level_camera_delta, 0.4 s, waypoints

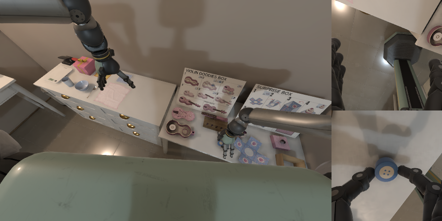R 377 764 195, 3 99 -12, 18 -12 -98, 32, tips 0 -26 144, 23 92 138, 0 23 146, -23 91 138. L -238 404 386, 0 100 0, 100 0 -6, 126, tips 0 76 145, 23 -74 147, 0 -74 147, -23 -74 147. Base. Camera 798, 0 86 51, 100 0 0

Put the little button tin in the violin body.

R432463526500464499485t500503499i500496502m500494499r500496502 L500500500500500500500 B500500500
